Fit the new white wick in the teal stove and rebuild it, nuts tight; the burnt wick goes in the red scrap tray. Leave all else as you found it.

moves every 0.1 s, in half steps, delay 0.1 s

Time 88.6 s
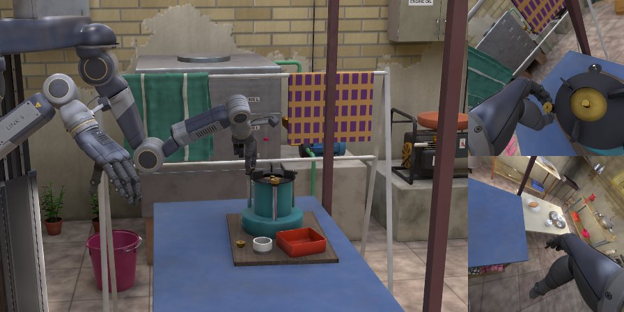C515 R434601555500600500588500452096t515488623i521606624m504606625r487607622l472604602e353593538 L510633714501600501482501402021t514474624i524438626m507437627r491460559l479461553e435617694

L500500496499562503500t500505500i499493500m500494499r500500501l501500501
L499502498498594501500t501502500i500494500m500493498r500500502l501500503
L497500499500606500500t501500501e437524523
L496498500500608500500t500499500m500498500r499499504l500501503
L497498502500608500500t500499500r499500504l500500502
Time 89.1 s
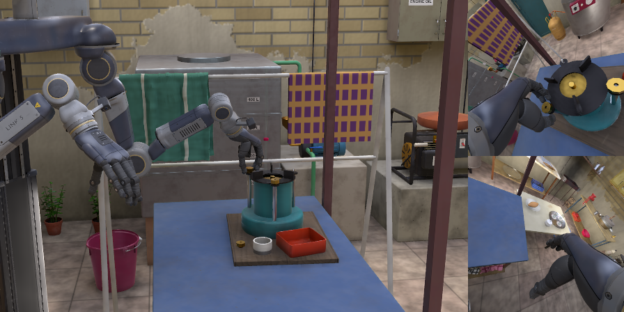C515 R434601555500600500588500452096t515488623i521606624m504606625r487607622l472604602e353593538 L510633713499600500422500438033t515477624i524431625m507429625r491460561l479461556e424621697

L498498501499608498500m499502500r500500504l500500502
L500500500499608498500r500500502l500500502
L501500502500608500500m500501500r500500502
L499498503498608501500
L497498502498608501500l500499501
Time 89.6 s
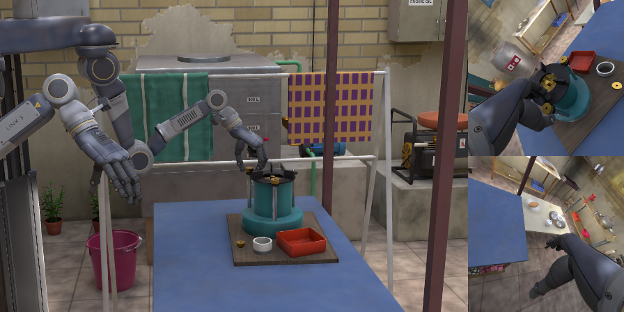C515 R434601555500600500588500452096t515488623i521606624m504606625r487607622l472604602e353593538 L511633713500600501406499535031t515477624i524430625m506430625r490460566l479462559e423621704

L497498502498608501500
L498498501498608501500
L498498501499608498500e566440553
L497498502499590498500t500495500i500505500m500505500
L497498502500548500500t500500501
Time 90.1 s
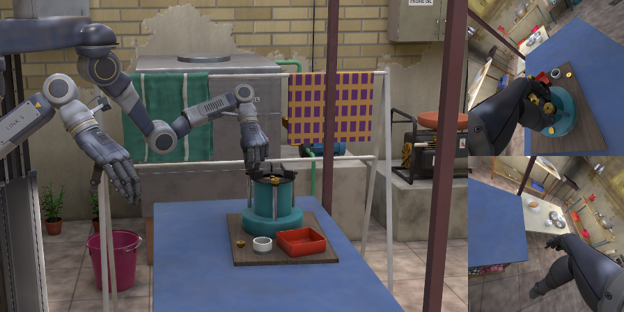C515 R434601555500600500588500452096t515488623i521606624m504606625r487607622l472604602e353593538 L511633713500600500480500598031t515477624i524430625m507430625r490460566l478461560e439609718

Lt500501500i500505500m500505500
Li500506500m500505500
L497498499500496500500i500505500m500505500
Li500506500m500505500
L497500499500482500500i500501500m500505500
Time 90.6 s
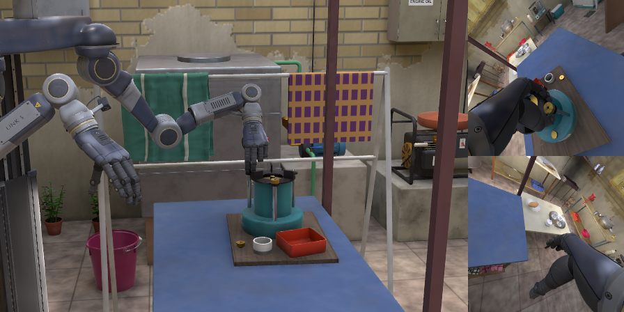C515 R434601555500600500588500452096t515488623i521606624m504606625r487607622l472604602e353593538 L511633713500600500491500600023t515477624i524438626m507439625r490460566l478461560e443605720

L498500501500440500500m500506500
L497498502500406500500t500499500i499502499m500501499
L496498500500394500500t501494499i499505499m499502498r500500499
L496498500502392499500t501490498i499507498m499504497r500500497l501500498
L498498501502392499500t501488498i499507498m499507497
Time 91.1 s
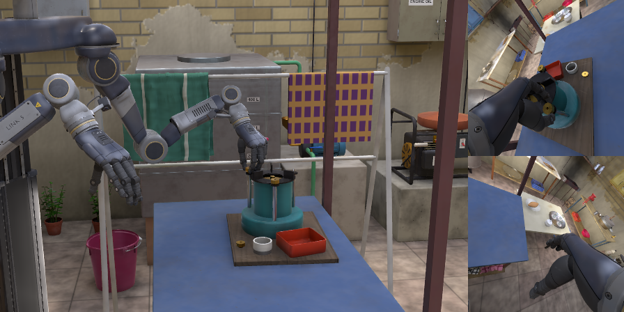C515 R434601555500600500588500452096t515488623i521606624m504606625r487607622l472604602e353593538 L511633713499600500428500570019t515475624i524441626m506440626r490460566l478461559e432615713

L498498501500394500500r500500497l501500497
L497498499500394500500m500508497r500500497
L496498500502392499500t501491498r500500497l501500498
L494498499502392499500r500500497l500500498
L496498498500394500500i499507498r500500497l500500498
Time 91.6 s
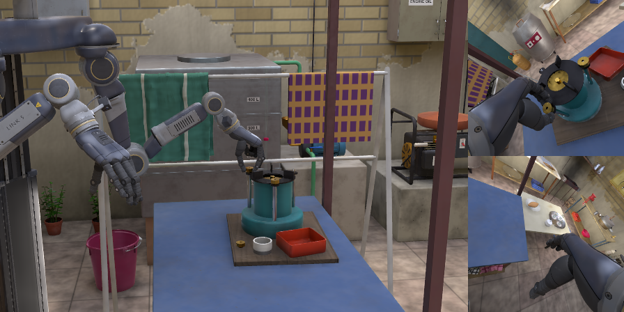C515 R434601555500600500588500452096t515488623i521606624m504606625r487607622l472604602e353593538 L511633713500600500403500475018t515473624i524441626m506439626r490460561l479461556e420622700

L496498498501394502500e541488490
L496498498501392502500r500499497l500499498
L495498496501392502500
L497498495501410502500t500495499i499504499m500505498r500500499l500500499
L497498495501452502500t500499500i500501500m500501500r500501501l500501501
